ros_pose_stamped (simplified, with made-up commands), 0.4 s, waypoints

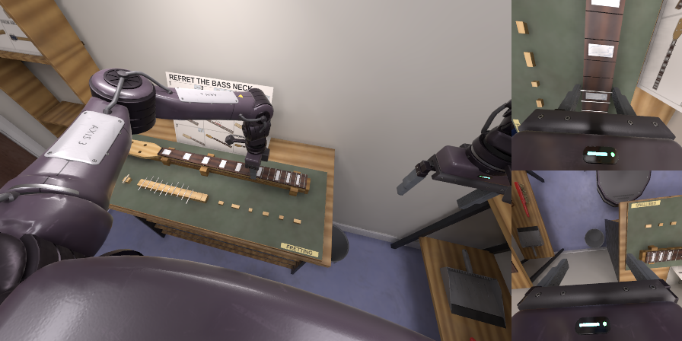R 420 -293 304, 0 0 -100, 0 100 0, 110. L 545 136 74, 0 0 -100, 100 2 0, 59. Base. Head 16 54. Camera 126 18 677, 56 16 -82, 27 -96 0
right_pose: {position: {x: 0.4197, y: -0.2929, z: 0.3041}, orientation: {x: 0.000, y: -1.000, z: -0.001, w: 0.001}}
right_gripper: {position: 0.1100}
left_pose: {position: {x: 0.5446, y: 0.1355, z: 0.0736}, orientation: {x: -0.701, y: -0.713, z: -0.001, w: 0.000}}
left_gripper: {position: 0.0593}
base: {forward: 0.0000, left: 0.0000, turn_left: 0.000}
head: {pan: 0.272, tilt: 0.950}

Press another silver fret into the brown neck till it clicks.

right_pose: {position: {x: 0.4199, y: -0.2930, z: 0.3040}, orientation: {x: 0.000, y: -1.000, z: 0.000, w: 0.001}}
left_pose: {position: {x: 0.5446, y: 0.1337, z: 0.0696}, orientation: {x: -0.698, y: -0.716, z: -0.002, w: -0.003}}
left_gripper: {position: 0.0495}
base: {forward: 0.0000, left: -0.0004, turn_left: 0.000}
head: {pan: 0.269, tilt: 0.951}
